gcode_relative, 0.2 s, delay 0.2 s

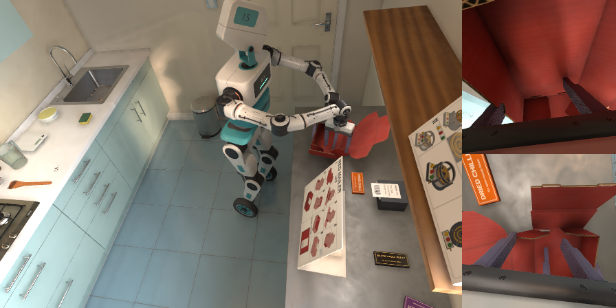R 579 -90 82, -1 -4 -100, -99 11 0, 97. L 499 -37 19, 3 -56 -83, 100 6 0, 104. Base. Camera 764 -1188 1279, -43 53 -73, 87 47 -17

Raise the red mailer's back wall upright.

T1 G91 G1 X-13.8 Y-1.1 Z0.7 A-0.1 B0.5 C0.0 S53.9
T2 G91 G1 X0.0 Y0.0 Z0.0 A0.0 B0.0 C0.0 S104.6
